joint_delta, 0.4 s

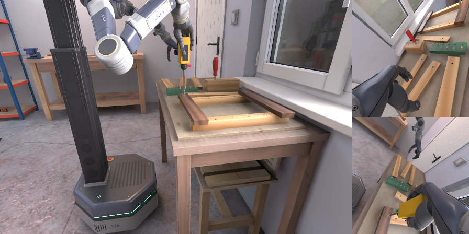R joints 66 48 -58 111 82 -98 -45, 401 -204 1013, 9 2 -100, 26 96 4, 36, tips 1 16 122, 22 64 125, 5 70 125, -12 72 122, -27 65 109. L joints 77 98 -116 107 100 -26 -15, 439 284 938, 0 0 -100, -82 57 0, 60, tips 15 -9 125, 23 -84 126, 6 -84 125, -10 -40 66, -22 -39 59. Torso joints 613. Base. Camera 252 -1034 1065, 13 91 -39, 99 -15 -2

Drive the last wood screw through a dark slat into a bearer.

R511480486499482505481485t504518497i499492498m499494498r500498500l500500500 L500500500500500500500501t500500500i500500500m500500500r500500500l500500500 B500500500
